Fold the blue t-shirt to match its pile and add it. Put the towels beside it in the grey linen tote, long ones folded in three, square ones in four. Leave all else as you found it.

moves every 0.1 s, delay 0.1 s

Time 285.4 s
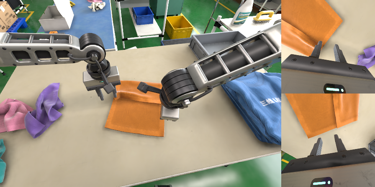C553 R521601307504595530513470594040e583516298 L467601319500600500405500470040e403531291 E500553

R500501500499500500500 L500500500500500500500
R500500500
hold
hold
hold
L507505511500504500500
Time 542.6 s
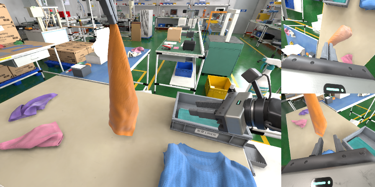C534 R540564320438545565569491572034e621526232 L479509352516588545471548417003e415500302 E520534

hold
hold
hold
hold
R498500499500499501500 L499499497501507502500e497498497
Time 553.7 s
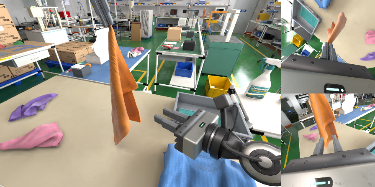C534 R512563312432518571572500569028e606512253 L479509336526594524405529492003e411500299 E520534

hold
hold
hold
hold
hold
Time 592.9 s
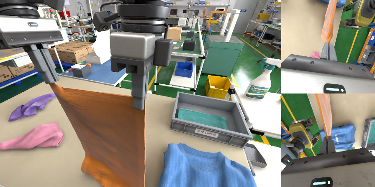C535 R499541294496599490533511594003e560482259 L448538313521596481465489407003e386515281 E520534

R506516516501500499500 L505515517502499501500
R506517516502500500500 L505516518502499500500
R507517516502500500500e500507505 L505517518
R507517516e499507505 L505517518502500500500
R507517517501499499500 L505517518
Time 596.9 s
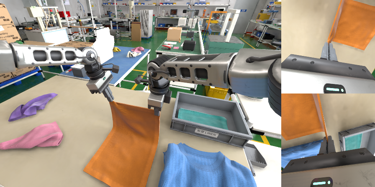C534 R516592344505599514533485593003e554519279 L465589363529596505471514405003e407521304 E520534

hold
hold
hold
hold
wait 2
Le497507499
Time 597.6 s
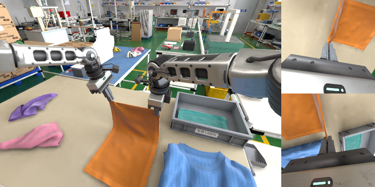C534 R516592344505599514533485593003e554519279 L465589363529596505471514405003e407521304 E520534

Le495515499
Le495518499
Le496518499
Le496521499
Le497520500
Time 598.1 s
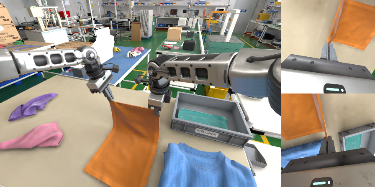C535 R516592343505599514533485593003e554519279 L465589363529596505471514405003e405530304 E520534

Le497517498
Le498517498
Le499521498
Re501501500 Le501527499
Le502534499
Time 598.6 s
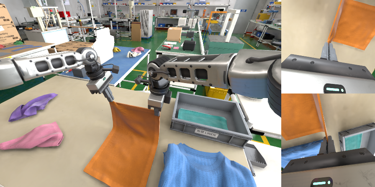C534 R516592344505599514533485593003e554520279 L466589363529596505470514406003e404537304 E520534

Le502529498
Le503521498
R501500500 Le505520499
Le506520499
Le507521499
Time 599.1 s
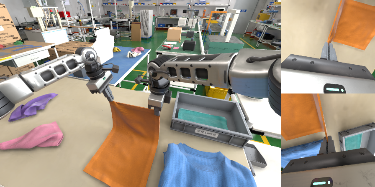C534 R516592344505599514533485593003e554519279 L465589363529596505471514405003e407550303 E520534

Le508520499
Le510521499
Le512521499
Le513522498
L500500501e515520499
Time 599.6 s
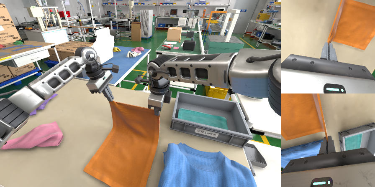C534 R516592344505599514533485593003e554519279 L465589363529596505471514405003e412561303 E520534

Le518521499
L500501501e517520498
R503507503502500499500 L501507502502499500500e507513496
R505514505504500498500e505511502 L503514504504499499500
R507519506504500498500 L505517505505499499500
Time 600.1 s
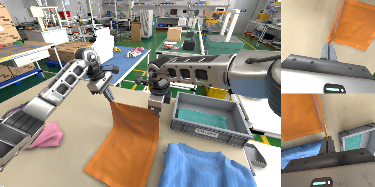C534 R517595345506598516533483593003e554522279 L466592364529595508471516406003e418569302 E520534

R507520507504501499500 L506518505505499499500
R507519507505501498500 L506518504505499499500
R506518505505501498500e506512500 L505517504505499499500
R503515499507500498500e511507500 L501515497507499498500
R500512492508500497500e512500499 L498511490508498497500
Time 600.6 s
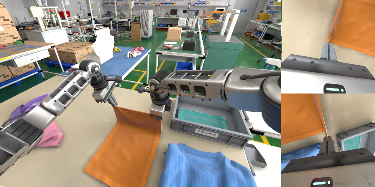C535 R519604347509597525533474591003e557527279 L468601365531594516473525407003e416574297 E520534

R498509487509500496500e511497499 L495508485509498497500
R497508485509500497500e511497499 L494508484509498497500
R498509485509500497500e511501499 L495509483508498497500
R497509486508500497500 L495509484508498497500
R496511486508500497500 L495511484508498497500
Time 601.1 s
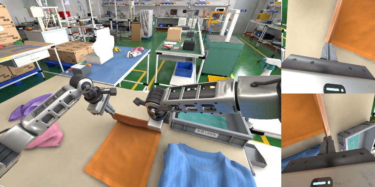C534 R518609340514591539531458585003e562526279 L465606357535588532479541411003e405579284 E520534

R495513487508500497500e499503500 L495513485508498497500
R495515487507500497500e500513501 L495515484507498497500
R496515487507500497500e501517501 L495516485507498497500
R496514488508500498500e502518501 L495515485507498497500
R495514488508500498500e499516500 L495515485507498498500e494501483
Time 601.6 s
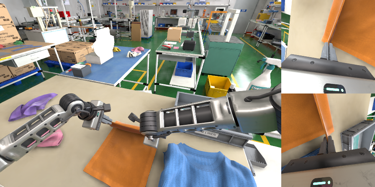C534 R516616333518584552529445579003e562532279 L463614349539581544484553417003e397582269 E520534

R496515488507500497500e497518500 L495517485506498498500e494507471
R496515489506500497500e499521499 L494518486506498498500
R497515491506500498500e497520499 L495519486506499498500
R497516491505500498500 L496519487506499498500e503510470
R497516491505500498500 L495519487506498498500e505510469
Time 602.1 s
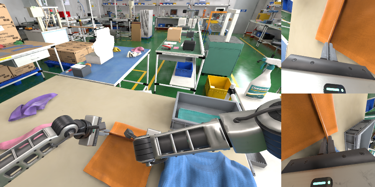C535 R514624327522577560526436572003e560542279 L460623341540574554488562423003e395585253 E520534

R496515491506500498500e493517498 L495519488505498498500e504507472
R498510494e497515498 L497512492
hold
L500500500501500500500
L500500500
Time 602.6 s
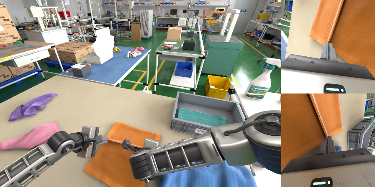C535 R513628325523573564525432569003e558547278 L459628338541571558491566426003e396587246 E520534

hold
hold
R500500500500501500513 L500500500500500500514
hold
hold
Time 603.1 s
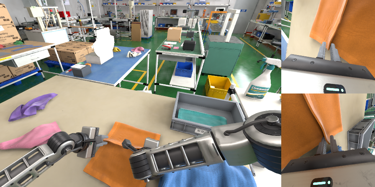C534 R513628325523573564526432569016e558547279 L459628338541571558491566426017e396587246 E520534

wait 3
R499499499
R497492493 L498494495499500500500
R495484486499500500503 L496488488
R494479482498500500500 L494484484498500501500
R494480481497500501500 L494484484497501501504
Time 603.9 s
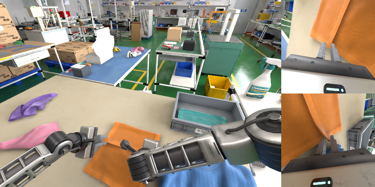C534 R511624321523574563526433569019e559543279 L458625334540571557491566425017e393584243 E520534

R493486481494500502500 L494488485495501505500
R492493479491500503503 L494493484493501509500
R491496478489500504500 L494494483492502512500
R491497478488500504500 L494495483491502512504
R491498478488500504500 L494495482491501512500
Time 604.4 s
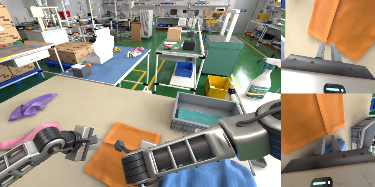C534 R507618310519583552529445578022e561541279 L454620325531582548480555419025e389579247 E520534

R491498478488500504504 L494495482491501512500
R491497477488500505500 L493495483491502513500
R491498478488500505500 L493496483490502512503
R492503478488500505500 L494501483489501509500
R492509478487500504503 L494508483488501507500
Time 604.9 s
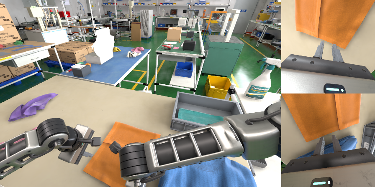C534 R502617298512594533532465588026e564542279 L451617316513594532468535412028e387575256 E520534

R492512479487500504500 L494512484487500505500
R492512480487500505500 L494512485487500505500e505504507
R493512480487500505500 L494511485487500505500
R493511481488500505500 L495511485488500504503
R495507487492500503500 L497508490492500503500
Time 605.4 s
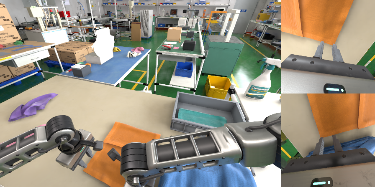C534 R498623287503599509534490593029e566549277 L448623308503599509466510407028e389576260 E520534

hold
L500500499499500500500
R500500500
hold
hold
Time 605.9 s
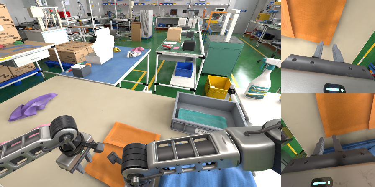C534 R497624284502600505534495594029e566550277 L447625306502600504466505406031e389576260 E520534

R500514501 L498514501
R499525501 L496525502
R499522500 L497522502
R500511500 L499511501
R501506500 L500506500
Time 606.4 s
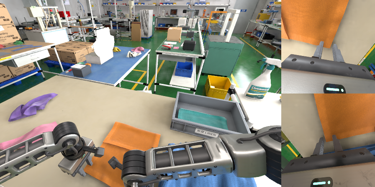C535 R497632284502600505534495594029e564554276 L446633306502600504466505406031e389577258 E520534

R501505501 L500505499
R500504501 L500504500
hold
hold
R501502502 L501503501
R502502504499500500493 L501502503499500500492
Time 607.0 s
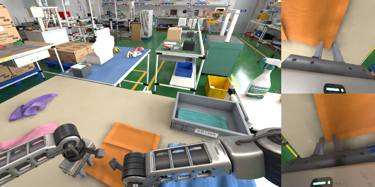C534 R497633285502600505534495594028e564555276 L446634307502600505466505406031e390578258 E520534

R502502505 L502502504
R502502505499500500493 L502503505500500500484
R502502506500500500500 L502503505
R503503505 L501503505
R502503504
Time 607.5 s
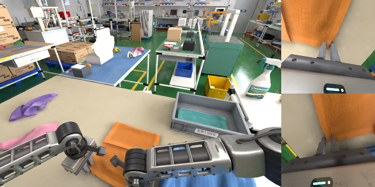C534 R498633287501600505534495594015e564554276 L447633309502600505466505406015e391579260 E520534

L500503502
R502502501500501500492 L500503501499500500493
R502503501500500500492 L500503501499500500493
L499503500
R501503501
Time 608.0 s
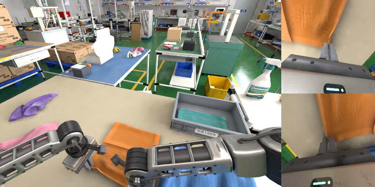C534 R498633288501600505534495594007e565554276 L448633310503600504466505406006e391579261 E520534

hold
L499503500500500501500
hold
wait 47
R502494503 L500494502
R503485505 L501485504e501500505
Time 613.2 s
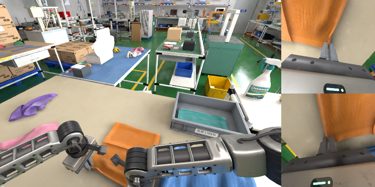C534 R498632288501600505534495594006e565554276 L448632310502600504466505406005e391579261 E520534

R502480505500501500495 L502479506500500500495e502499507
R501479504 L503479504e501498507
R501486503 L501486503
hold
hold
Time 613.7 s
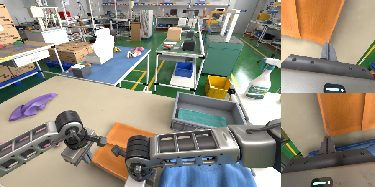C534 R499624290501600505535495594002e567549277 L448625311502600504466505406003e392578264 E520534

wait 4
Re499499501 L500500500e500503501
R500499500e500501502 Le499506502
Re501504501 L500499500e499509503
Re502507501 Le499511504
Re502508501 Le499513505
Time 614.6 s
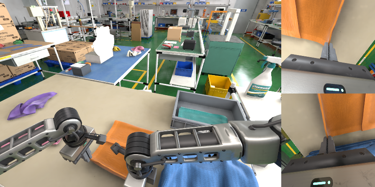C534 R499620290501600505535495594002e567546277 L448620311502600505466505406003e391577265 E520534

Re502508501 Le499514506
Re501508501 Le499514507
Re501509501 Le499515507
Re501510501 Le500516507
R500500500e501509501 Le500516507
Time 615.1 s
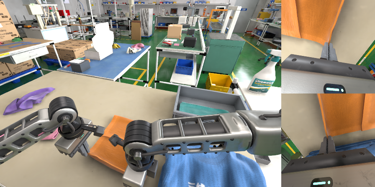C534 R499610290501600505535495594002e568541278 L448610311502600505466505406003e391575268 E520534

Re501509501 Le500516508
R500501500500500499500e501509501 Le501514507
Re500507500 L500501500e501511506
Re500505500 Le500508504
hold
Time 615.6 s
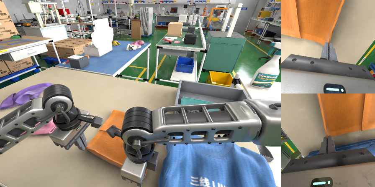C535 R499602290502600505535495594002e569536278 L448602311502600504466505406003e391573272 E520534

hold
hold
hold
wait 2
R503492507500500502500 L502492507e502494512
R505484513499499503500 L504483513499500501500e503487523
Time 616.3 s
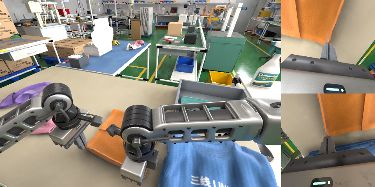C534 R499601290502600505534495594002e570536278 L449601311502600504466505406003e392572273 E520534

R507480517499499504500 L505479517498500501500e505483527
R506480517499500504500 L505480517498500501500e506484525
R507480516499500503500 L505480516498500501500e508485523
R507481517499500503500 L505481516498500501500e508485521
R508485520499500503500 L506485519497500501500e509485521
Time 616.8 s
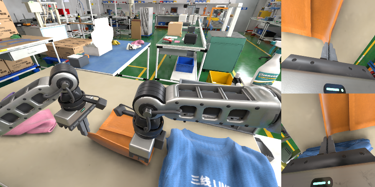C535 R502590298495600503534499594002e575532277 L451590320500600501465501406003e395564287 E520534

R509490523499500503500 L507489521497500501500e510485521
R509491525499500503500 L508491522497500501500e511486520
R509491525499500503500 L508491522497500501500e512486519
R509492525499500503500 L508491522497500501500e512485518
R509493525499500503500 L508493522497500501500e513485517
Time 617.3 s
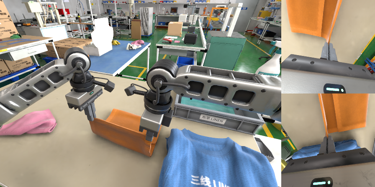C534 R507584311489599501534503594002e576531276 L455584331498600495466495406003e402556297 E520534

R509499524500500504500 L507499521497500501500e514489515
R509504523500500504500 L507504520497500501500e514492513
R509508522500499504500 L507507519497500502500e513492512
R508508522499499504500 L507508519497500502500e514491512
R508508522499500504500 L507508520497500501500e516493512
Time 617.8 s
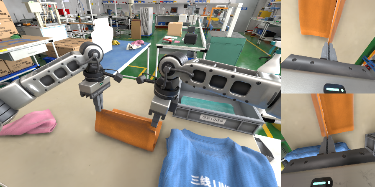C534 R512585324482598500533506594002e575534276 L459585342496599489466488407003e409550305 E520534

R508508522500500504500 L507508520497500501500e516492511
R507512521499500503500 L507512518496500502500e517492511
R507516521498500501500 L507517517496500502500e519494511
R507519520498499501500 L506520518495500502500e521497510
R507520519498499501500 L506519518495500501500e522495510
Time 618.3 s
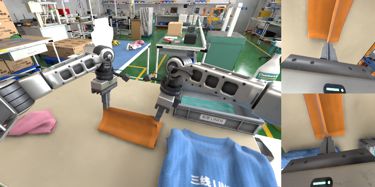C534 R515592335477597497532510594002e569539278 L463592352493598481466480408003e419547311 E520534

R506519516 L506518515497500501500e520496509
R505519513499500500500 L504518512498500502500e518499506
R504518511499500500500 L503519509498500501500
R504517510 L503518509498500501500
R502511506 L502511505
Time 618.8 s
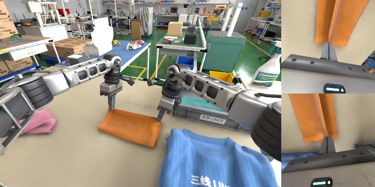C534 R518602343476597494531514594002e557543279 L465602359491596475467474409003e429547314 E520534

R501504503500500500500 L501503502
L500500500500500500500
hold
hold
hold
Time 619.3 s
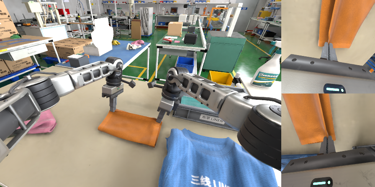C534 R519604344476597494531513594002e555543279 L466604360491596474467473410003e430548314 E520534

R501500501 L501500502
R501501502500500500512 L501501504500500500512
R501500502 L501501504
R500500501499500500524 L501500502500500500519
R500499501 L501499501
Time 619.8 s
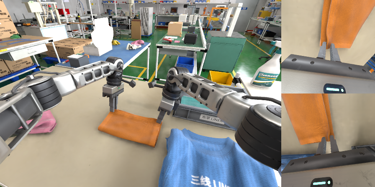C534 R519604345476597494531514594029e553543279 L466604361491596474467473410030e432548315 E520534

R500498501500500500500 L500498501
R501491502501500500500 L501491502501500500500
R501484503501500500504 L501484503502500500504
R501480504501500499500 L501480503502500499500
R500481502501500499504 L500481502503500499504
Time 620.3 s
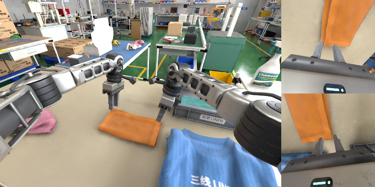C534 R519598346477597495531513594034e552540280 L466598363491597477467475409034e431545315 E520534

R498485494503501497500 L499486496506500498500
R495490485503501495500 L496490489509500497500
R493493479504501494504 L494492483510500496504
R490491476504501493500 L493491480512500495500
R491492475504501492500 L493491480513500495500
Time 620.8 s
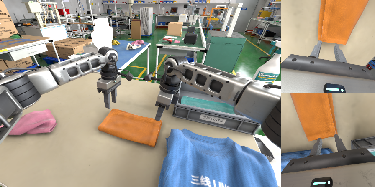C535 R517592338486599501534504594042e566536279 L464592356497600493466493406042e415544309 E520534

R494494484 L496494487508500497500
R498499494 L499499495
R500501500 L501501500
R500500500500500500500
hold
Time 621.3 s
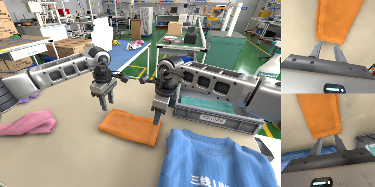C535 R515591334490599504534500594042e569535278 L463591353500600500466500406042e409544306 E520534

R500500500
R499502498500500499503 L499501498500500499503
R495506490501500496500 L496505490502500499500
R491509481502500494500 L493510481504500498500
R489511477503500492500 L492512477505500498500
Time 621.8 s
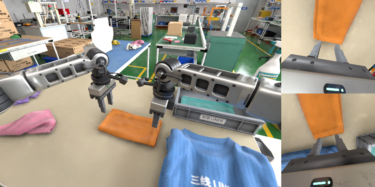C535 R513593330495600505534497594045e569535278 L462593349501600503466503406045e405544303 E520534

R490512477503500492500 L493512478505500498500
R493514482502500495500 L495514482504500499500
R495516488502500498500 L496517487503500499500
R497518490502500499500 L496518490502500499500
R497518491 L496518491501500499500
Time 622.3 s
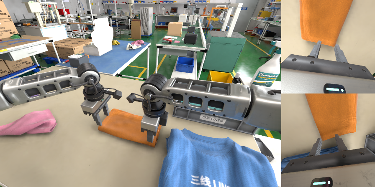C535 R509601321503599510534489594045e569536278 L459601340503599510466511407045e396545296 E520534

R498519494501500500500 L498519495
R499519498 L500519498
R500514500 L500514500
R500508500 L500508500
R500505500 L500505500
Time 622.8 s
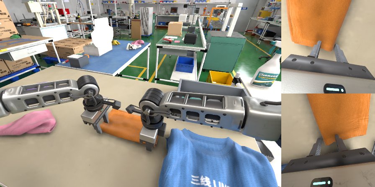C534 R509608320503599511534488593045e568540278 L458608339504599511466511407045e396547295 E520534

R500505500 L500505500
R500504500 L500504500500500500500
hold
hold
R500503502 L500502502
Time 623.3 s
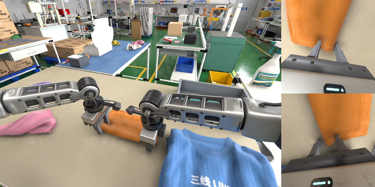C534 R509609320503599512534488593045e568541278 L458609339504599512466512407045e395548295 E520534

R501503504499500500494 L501502503499500500494
R502503505 L502502504
R502503504499500500492 L502503505500500500491
R502503504 L501503505
R502504504499500500493 L501503504499500501492
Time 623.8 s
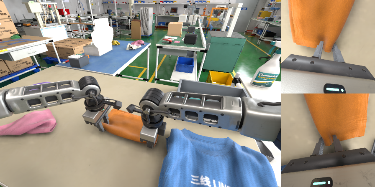C534 R509609322503599511534488593030e568541278 L459609341504599512466513407032e396548296 E520534

R502504505 L501503505
R502504505500500500492 L501503505499500500493
R503504506 L502503506
R503504506499500500497 L502503506
R503504505499501500491 L501503504499500501491
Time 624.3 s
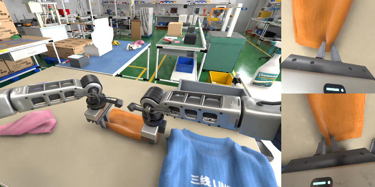C534 R510609325503599512534488593015e567541279 L460609344505599511466512407018e398549297 E520534

R502504502499501500492 L500503502500500501491
R501504500500500500494 L499504500500500500494
R501505500500500500494 L499504500499500500494
R501505500499500500495 L499504500499500500494
L499504500499499501494
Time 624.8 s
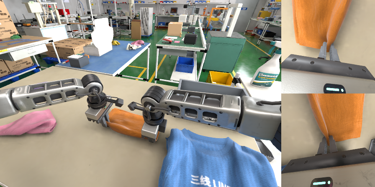C534 R510609325503599512534488593010e567541278 L460609344505599512466512407011e398549297 E520534

L499504500499499501495
hold
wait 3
R502489503501500499500 L499489502501500500500
R503475506503500498500 L500474504503500499500
R504468508505501498500 L502467507505500498500
